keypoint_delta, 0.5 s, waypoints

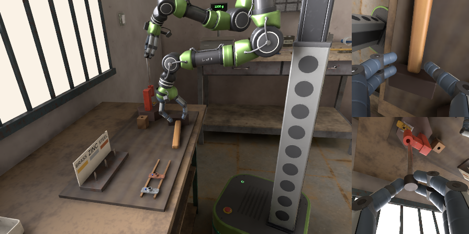R -142 190 1123, -34 93 -16, 38 -2 -92, 13, tips 0 -17 145, 12 13 146, -12 13 146. L -21 429 934, 31 95 -2, -95 31 6, 42, tips 0 30 146, 12 -29 146, -12 -29 146. Base. Camera 1300, -2 42 91, 100 6 0

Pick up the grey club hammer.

R500528500505500488495500512t500510496i500492497m500492496 L500501499504498501495501501t500500500i500500500m500500500 B500500500
